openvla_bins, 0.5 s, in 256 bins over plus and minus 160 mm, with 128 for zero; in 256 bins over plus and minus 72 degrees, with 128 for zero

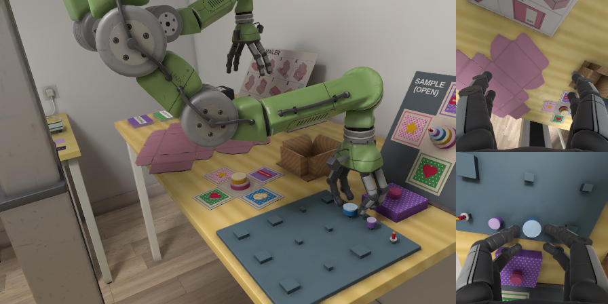R 283 111 789, 10 91 39, -59 -26 76, 38, tips 18 -27 147, 18 27 147, -18 27 146, -18 -27 146. L 69 -279 1210, 10 91 40, 72 21 -66, 126, tips 18 74 147, 18 -74 147, -18 -74 147, -18 74 147. Base. Camera 476, -10 -91 -39

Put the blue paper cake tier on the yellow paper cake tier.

128 129 128 128 128 128 56 128 132 128 128 124 128 128 124 128 128 131 128 128 128 128 128 128 128 255 128 128 128 128 128 128 128 128 128 128 128 128 128 128 128
